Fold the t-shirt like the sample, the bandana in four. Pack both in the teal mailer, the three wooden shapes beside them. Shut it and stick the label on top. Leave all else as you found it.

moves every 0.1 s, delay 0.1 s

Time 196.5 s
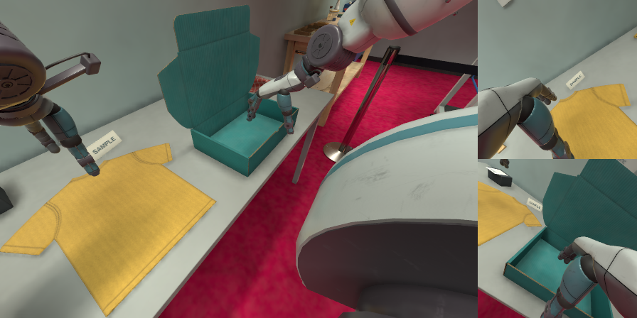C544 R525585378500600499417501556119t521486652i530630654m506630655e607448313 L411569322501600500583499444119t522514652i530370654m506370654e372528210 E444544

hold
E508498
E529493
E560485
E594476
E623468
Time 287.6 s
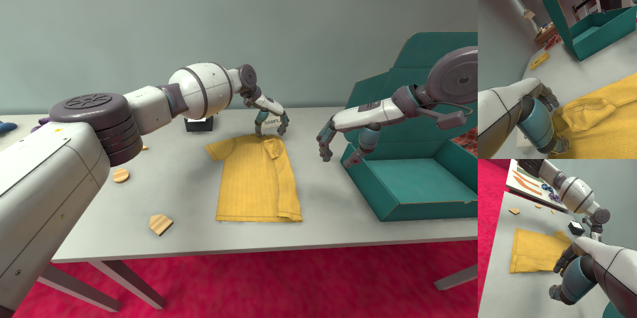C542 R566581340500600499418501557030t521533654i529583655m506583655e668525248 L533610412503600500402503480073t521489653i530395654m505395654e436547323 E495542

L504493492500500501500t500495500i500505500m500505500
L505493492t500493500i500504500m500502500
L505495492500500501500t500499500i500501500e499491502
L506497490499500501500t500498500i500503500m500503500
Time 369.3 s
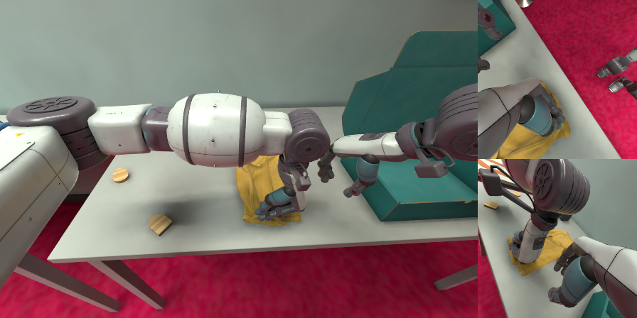C542 R561589325500600500443501582040t521528653i530588655m506588654e671535238 L517613318433574496426433496000t517448652i531442653m506434656e421548320 E495542

L498498499t505502501i500491502m500501499
L498498499t506507501i499489500m500499498
L498498500t505509501i499490499m500495499
Lt502511500m500492500
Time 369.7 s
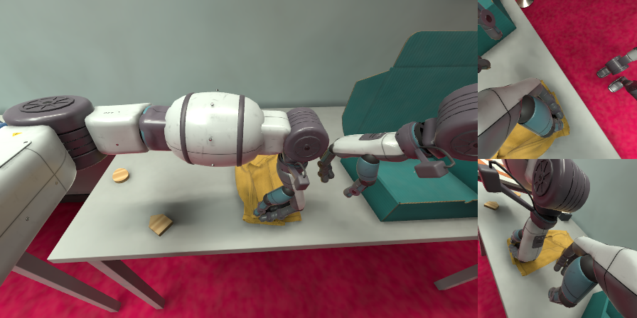C542 R561589325500600500443501582040t521528653i530588655m506588654e671535238 L516613318433574496426433496004t522454653i530429654m506431654e420548320 E495542

Lt500506500i500496500
L504499500t498502500
L508498500
L512497501t499499500
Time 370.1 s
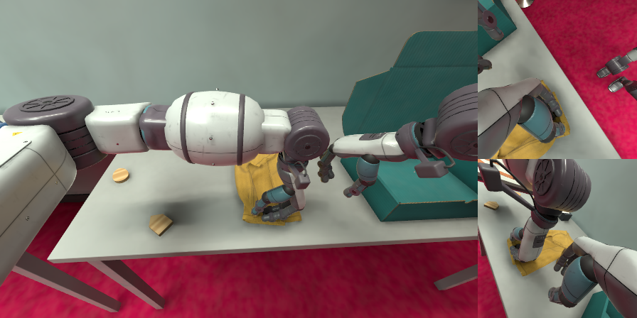C542 R561589325500600500443501582040t521528653i530588655m506588654e672535238 L517612318433574496426433496015t522460653i530425654m506425655e421548320 E495542

L514496501
L514492502
L513489501500500499500
L508488501501497497500
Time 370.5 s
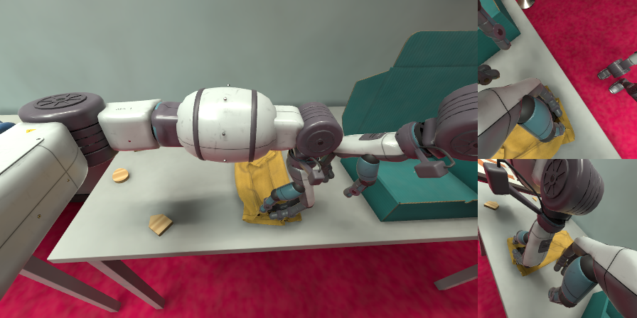C542 R561589325500600500443501582040t521528653i530588655m506588654e671535238 L523609319434575496425433496014t522460653i530425654m506425655e427547322 E495542

L503487502501494494500t500501500i500499500m500498500
L499484504502491491500e480497496
L497481505502489489500t500502500i500498500e476495495
L497480506502488488500
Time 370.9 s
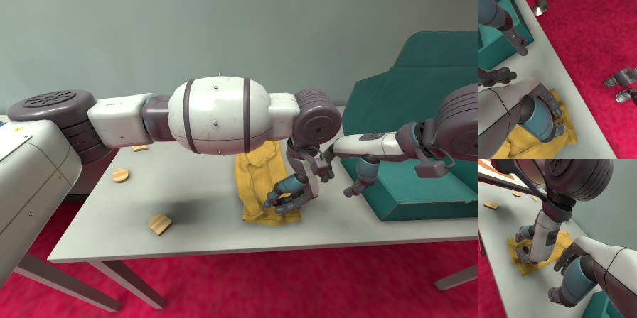C542 R561589325500600500443501582040t521528653i530588655m506588654e671535238 L524603320443582491420442485017t521460653i530424654m506423655e420545320 E495542

L497481507502488488500m500499500
L497482508503488488500t500502500i500499500
L496484508503487489500i500499500m500498500
L495486509504486491500t500502500i500498500m500498500
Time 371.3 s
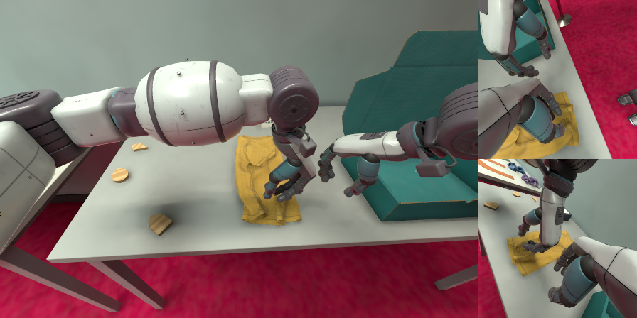C542 R561588325500600500443500582040t521528653i530588655m506588654e671535238 L523595323460590486415457468020t521462653i530422654m506422655e409545317 E495542

L494487510505485493500
L492487511506485494500t500502500i500497500m500498500
L491488512506485494500i500499500
L488488514506485495500t500503500i500497500m500497500
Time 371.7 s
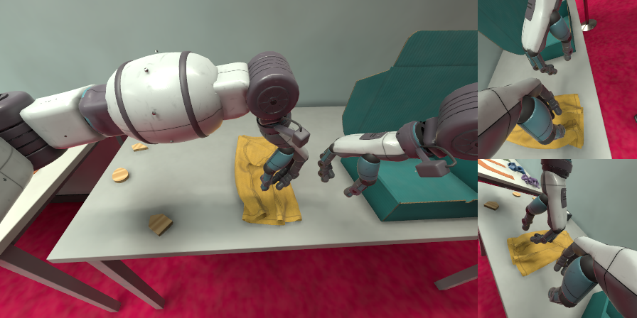C542 R561589325500600500443500582040t521528653i530588655m506588654e671535238 L521590327472595485421469447024t521464653i530420654m506420655e401545314 E495542

L485488516506484495500t500501500i500499500m500499500e480494491
L483489517506484494500t500503500i500497500m500497500e477494489
L481490518506485494500t500501500i500499500m500499500
L480490520506485494500t500503500i500497500m500497500
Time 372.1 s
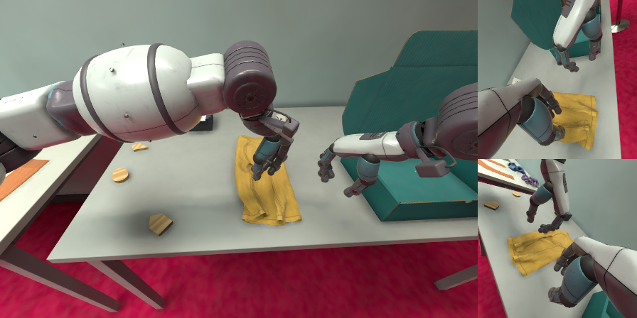C542 R561589325500600500443500582040t521528653i530588655m506588654e671535238 L514586334483598488433480429029t521467653i530417654m506417655e392543310 E495542

L478491521506485494500t500501500i500499500m500499500
L476492523506485495500t501503500i500497500m500497500
L475493523506485495500t501501500i500499500m500499500
L474494524506484495500t500504500i500497500m500497500
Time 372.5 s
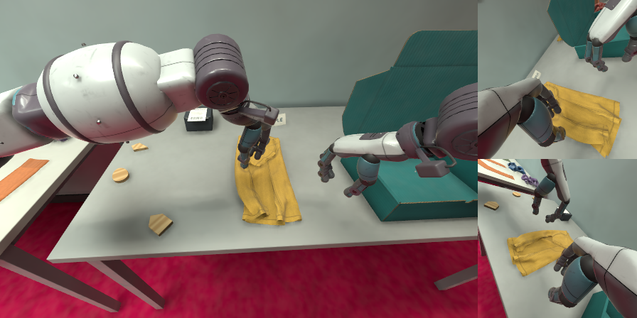C542 R561589325500600500443500582040t521528653i530588655m506588654e671535238 L505582344493600494449491414034t521469653i530415654m506415655e383544304 E495542

L473495524505485495500t500501500i500499500m500499500e478501485
L478496520504488495500t500503500i500497500m500497500
L484497515504492497500
L492500508502496499500
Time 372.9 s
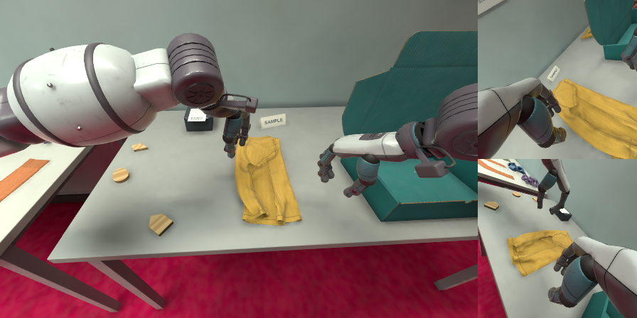C542 R561589325500600500443500582040t521528653i530588655m506588654e672535238 L496581353500600499465499406039t521471653i530412654m506412655e376545299 E495542

hold
hold
hold
B499500500
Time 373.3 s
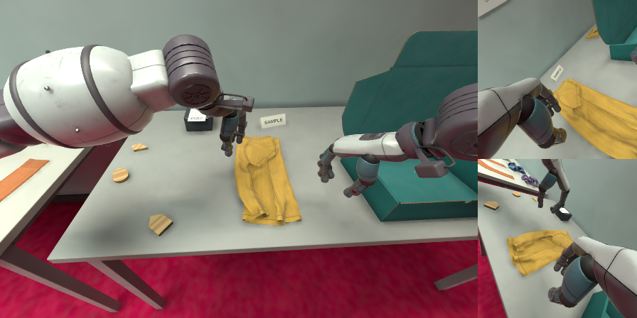C542 R561589325500600500443501582040t521528653i530588655m506588654e671535238 L496581353500600500466500406040t521472653i530412654m506411655e376545299 E495542

B491500500
R500500500 B476500500
B460500500
B449500500
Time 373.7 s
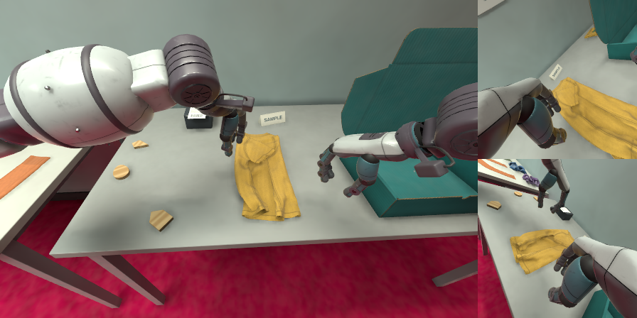C542 R561589325500600499443501582040t521528653i530588655m506588654e672535237 L496581353500600499466499406040t521472653i530412654m506411655e376545297 E495542

B445500499
B448500499
B459500500
B475500500
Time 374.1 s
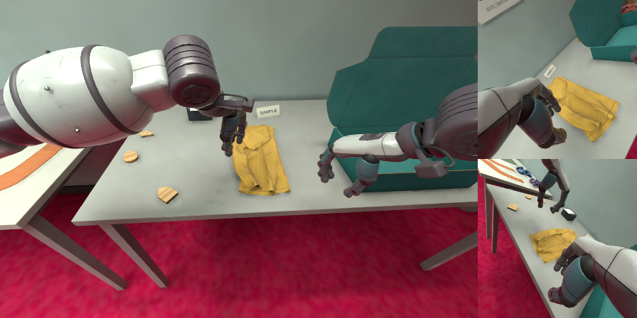C542 R561589326500600500443500582040t521528653i530588655m506588654e671536240 L496580354500600500466500406040t521472653i530412654m506411655e376545300 E495542

hold
hold
hold
hold
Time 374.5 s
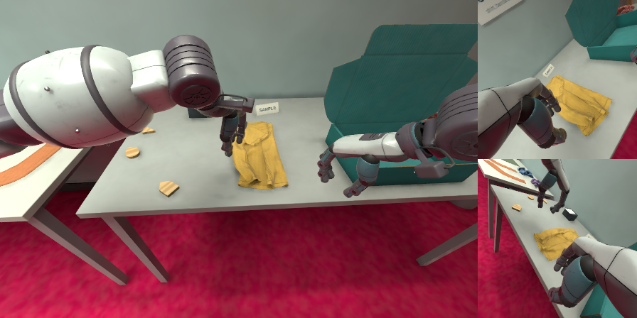C542 R561589325500600499443501582040t521528653i530588655m506588654e672535238 L496581353500600499466500406040t521472653i530412654m506411655e376545298 E495542

hold
hold
hold
L500501501
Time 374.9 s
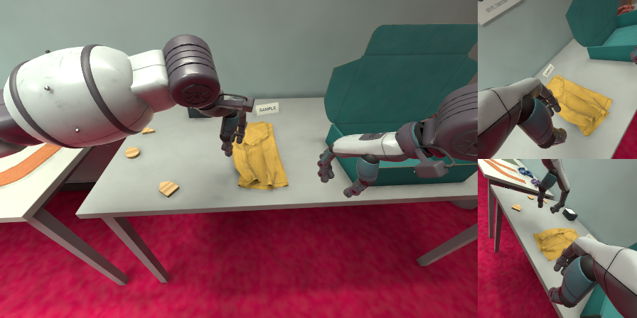C542 R561589325500600500443500582040t521528653i530588655m506588654e671535239 L496581353500600500466500406040t521472653i530412654m506411655e376545299 E495542

hold
hold
R496500509500501500500 L500500508
R492500520 L500500518
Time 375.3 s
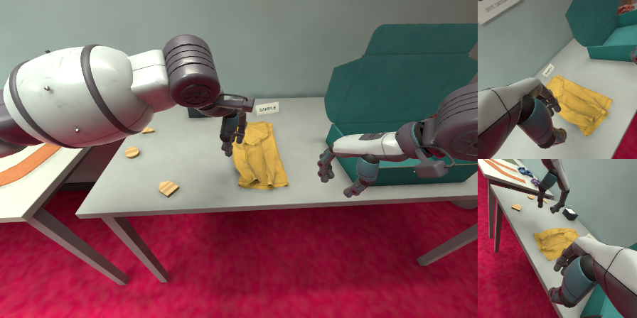C542 R561589327500600500443500582040t521528653i530588655m506588654e671535240 L496581355500600500466500406040t521472653i530412654m506411655e376545300 E495542

R488501532500502500500 L500501530
R485501538500503500500 L501502537500501500500
R484501541500504500500 L501502539e511499508
R484501542501504500500e483489542 L501502537t500499500i500501500m500501499e511498508
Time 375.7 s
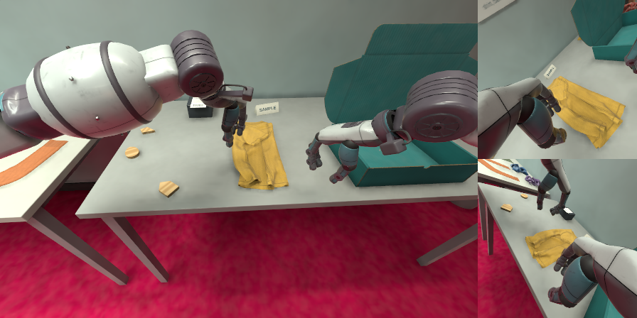C542 R556589339500600499445501584040t521528653i530588655m506588654e668532251 L496581366500600499465499406040t521472653i530412654m506411655e379546301 E495542

R485501542501504500500t500501500i500499500m500499500e482489539 L501502537e512500508
R485501542501503500500e481491537 L501503537m500501500e513503508
R486501543501503500500e481493536 L501503537501501500500e513502508
R487502544501504500500e480494534 L501505536e513502508
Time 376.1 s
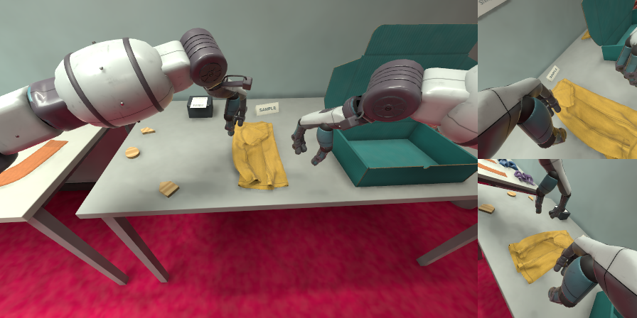C542 R549590359500600499450501587038t521529653i530587655m506587654e658528272 L497582383500600499464499407039t521471653i530412654m506412655e386546306 E495542

R487502543501504500500e479495532 L502505535e515501509
R488502543501504500500e479496531 L502505535e516502509
R489502543501503500500e479497529 L502505535e517502509
R490502543501503500500t500501500i500499500m500499500e478498528 L502506534501501500500i500501500m500501500e516502508
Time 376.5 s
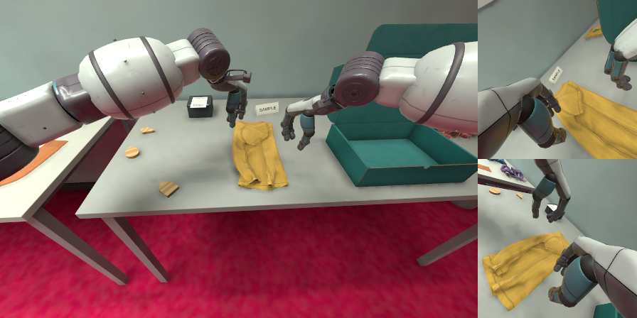C542 R544590374500600499455501589038t521529653i530587655m506587654e651526282 L497584396500600499464499407038t521471653i530413654m506413655e391546309 E495542

R490503544501504500500t500503500i500498500e477499527 L502507533e517503508
R491503544502504500500t500501500i500499500e477499526 L502507533e518503508
R492504544501503500500e476500525 L502508533e519503508
R493505544501503500500t500499500e475501525 L502509532501501500500t500499500e520504508
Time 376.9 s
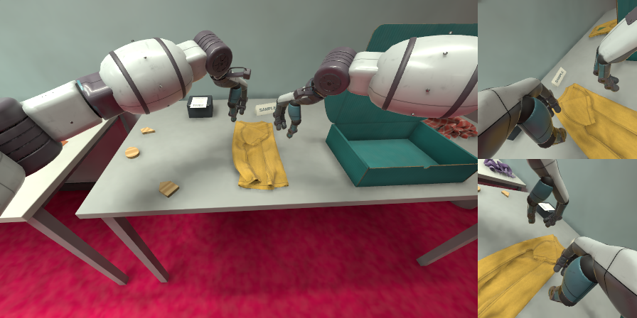C542 R540592395500600499459501591035t521530653i530586655m506586654e639525297 L498587411500600499463499407037t521471653i530413654m506413655e401547314 E495542

R493507544501503500500e474503524 L502509532e521504508
R493509544501502500500e474505524 L503509531e522502508
R494512543501502500500e473507523 L503512530e522503507
R495514542501502500500e472508522 L503515529e523504507
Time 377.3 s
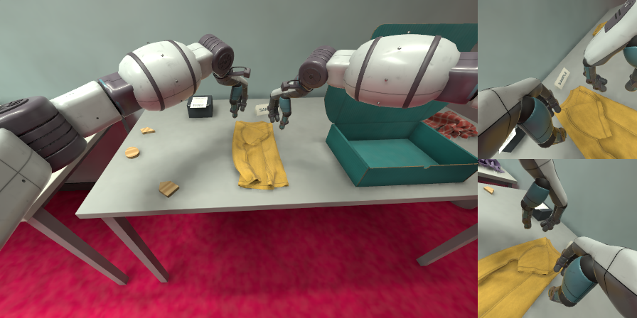C542 R537596413500600498462502593036t521530653i530586655m506586654e628527307 L499591424500600499462499407037t521471653i530413654m506413655e411548317 E495542

R495516542501502500500e471510522 L503519528
R495517542500502500500e469512522 L503522527i500501500m500501500
R495518541500502499500e467512521 L503526526500500500500
R496519539501502499500e468513519 L503527524
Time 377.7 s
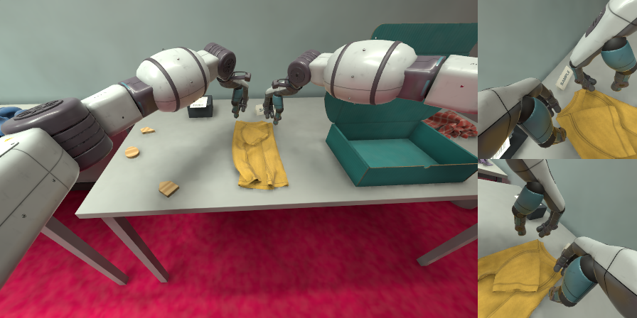C542 R534602430500600497465503594036t521530653i530586655m506586654e614531317 L501600435500600498462498408036t521470653i530414654m506414655e422551320 E495542

R497514532e474510514 L502520519
R499511522501501500500 L502516512501500501500
R500504512 L501507507
hold
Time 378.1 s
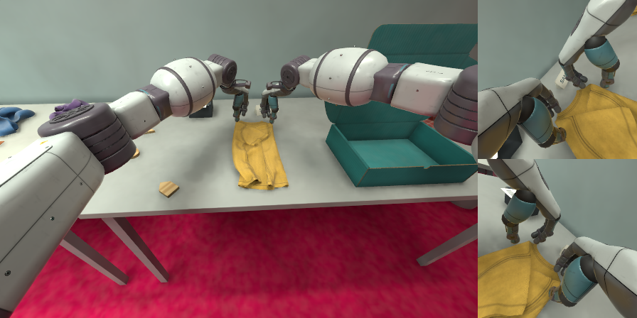C542 R533607440500600497466503594036t521530653i530586655m506586654e605535322 L502607441499600498462498408036t521470653i530414654m506414655e431553321 E495542

hold
hold
hold
hold
hold
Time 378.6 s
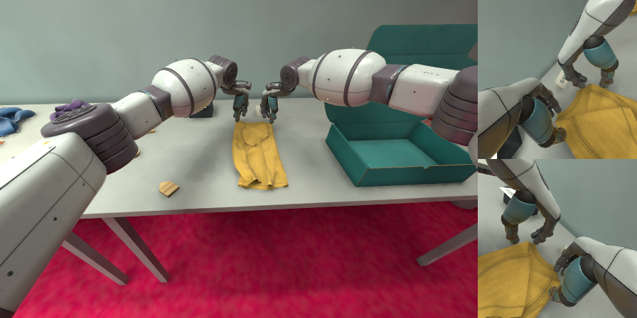C542 R533607440500600498466502594036t521530653i530586655m506586654e606535322 L501607442499600499462498408036t521470653i530414654m506414655e431553321 E495542

L499501501
hold
L500500500
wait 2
R500506502 L500507501
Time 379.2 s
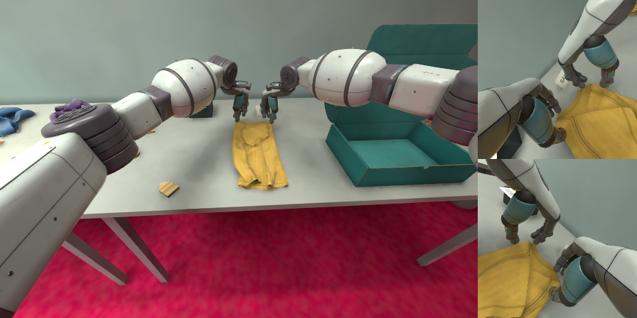C542 R533607440500600498466502594036t521530653i530586655m506586654e606535322 L501607442499600499462498408036t521470653i530414654m506414655e431553322 E495542

R499512504 L500513503
R498517505 L500518504
R498516505 L500515504
R499510503 L500510501
